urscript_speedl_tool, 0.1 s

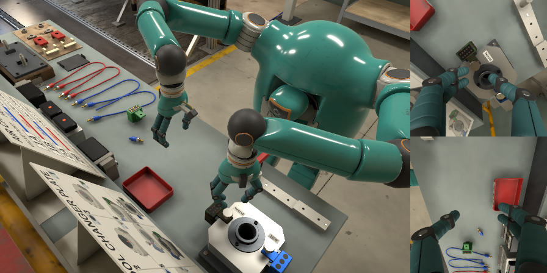R -63 616 613, 0 100 0, -67 0 -75, 69, tips 0 -44 146, 12 43 147, -12 43 147. L 93 629 407, 0 100 -2, 99 0 11, 35, tips 0 27 145, 12 -25 147, -12 -25 147. Base. Camera 803, 3 72 70, 100 -4 0

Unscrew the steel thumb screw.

speedl(in_tool([0.000, 0.000, 0.000, 0.00, 0.00, 0.00]), a=5) # right
rq_move(114) # right
set_thumb([0.000, 0.000, 0.000]) # right
set_index([0.000, 0.000, 0.000]) # right
set_middle([0.000, 0.000, 0.000]) # right
speedl(in_tool([0.001, -0.001, 0.040, 0.00, 0.02, 0.20]), a=5) # left
rq_move(184) # left
set_thumb([0.000, 0.000, 0.000]) # left
set_index([0.000, 0.000, 0.000]) # left
set_middle([0.000, 0.000, 0.000]) # left
set_base([0.000, 0.000, 0.00])
